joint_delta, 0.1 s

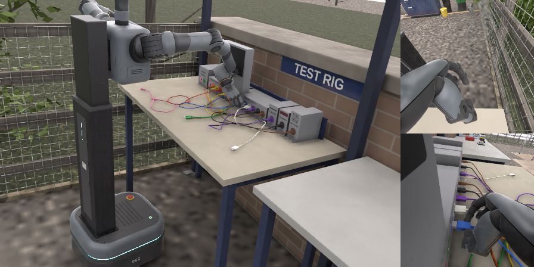R joints 93 32 -121 60 -94 81 -5, 640 -235 877, 43 -19 -88, -46 -89 -3, 3, tips 15 32 108, 25 57 110, 6 45 63, -14 43 57. L joints 97 110 -119 119 -87 101 44, 280 440 989, 5 47 -88, 97 19 16, 18, tips 17 -22 108, 26 -70 109, 6 -44 75, -13 -40 67. Torso joints 678. Base. Camera -771 -1588 1568, 59 70 -41, 78 -62 7

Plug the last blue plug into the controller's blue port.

R503513502514497485504497t506523488i498476482m500500500r500500500 L500499500499501500501501t500500500i501500500m500500500r500500500 B500500500
